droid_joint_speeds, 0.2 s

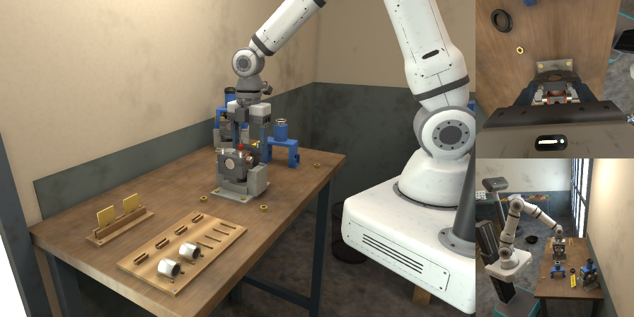R joints -34 19 116 0 45 102, 436 255 115, 0 0 -100, -93 -38 0, 75. Torso joints 484. Base. Camera -253 770 407, 77 -53 -36, -57 -82 -2

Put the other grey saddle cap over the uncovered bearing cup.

[0.00, 0.01, 0.00, 0.00, 0.00, 0.00, 0.22, 0.000, 0.000, 0.000, 0.00]
